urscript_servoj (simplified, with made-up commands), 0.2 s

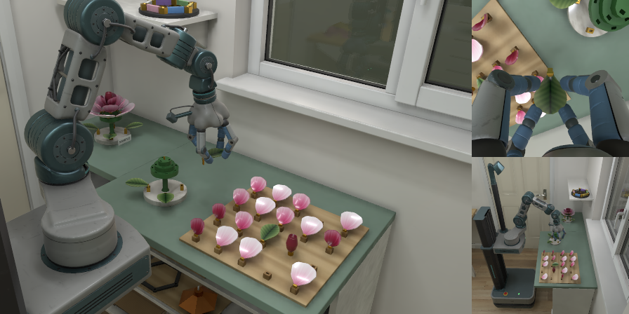R joints -63 76 16 108 5 46 -28, 527 34 185, 15 -9 -98, 97 21 13, 45, tips 0 -32 157, 32 0 158, 0 31 157, -31 0 157. Torso joints 578. Base. Camera -369 -664 771, 73 51 -47, 59 -81 4
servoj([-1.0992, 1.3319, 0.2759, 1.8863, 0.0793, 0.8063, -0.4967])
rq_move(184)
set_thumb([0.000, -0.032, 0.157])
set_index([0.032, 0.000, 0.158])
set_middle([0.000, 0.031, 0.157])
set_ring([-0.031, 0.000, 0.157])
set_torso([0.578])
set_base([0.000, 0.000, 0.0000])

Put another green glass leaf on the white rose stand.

servoj([-1.1212, 1.1989, 0.3362, 1.7897, 0.1354, 0.8668, -0.2933])
rq_move(207)
set_thumb([0.000, -0.027, 0.155])
set_index([0.021, -0.001, 0.154])
set_middle([0.001, 0.022, 0.154])
set_ring([-0.023, -0.001, 0.154])
set_base([0.000, 0.000, -0.0003])
